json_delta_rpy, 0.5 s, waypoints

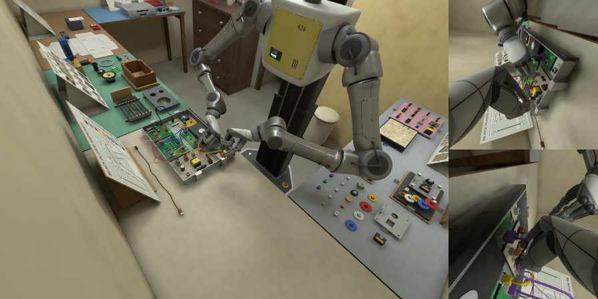R 518 -49 44, 79 1 -62, 2 100 4, 13, tips 15 29 134, 16 70 136, 7 47 80, -11 43 71. L 502 86 116, 72 -1 -69, -4 100 -6, 0, tips 17 -39 134, 17 -62 135, 7 -49 67, -12 -47 60. Base. Camera 896 491 760, -47 -48 -74, -77 63 7

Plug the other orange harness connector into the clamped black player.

{"right": {"position": {"x": -28.7, "y": -9.6, "z": 111.1}, "rotation": {"roll": -0.2, "pitch": 0.7, "yaw": 0.1}, "grip": 0.09, "thumb": {"thumb_x": 0.5, "thumb_y": 2.6, "thumb_z": 0.0}, "index": {"index_x": -0.6, "index_y": -0.5, "index_z": -0.4}, "middle": {"middle_x": 0.1, "middle_y": 0.0, "middle_z": 0.2}, "ring": {"ring_x": 0.2, "ring_y": -0.2, "ring_z": -0.3}}, "left": {"position": {"x": -4.6, "y": -9.6, "z": 0.3}, "rotation": {"roll": 0.1, "pitch": -0.1, "yaw": 0.0}, "thumb": {"thumb_x": 4.0, "thumb_y": -16.0, "thumb_z": -6.0}, "index": {"index_x": 3.1, "index_y": 16.3, "index_z": -7.0}, "middle": {"middle_x": -0.8, "middle_y": -0.1, "middle_z": -0.2}, "ring": {"ring_x": 0.0, "ring_y": 0.0, "ring_z": 0.1}}}
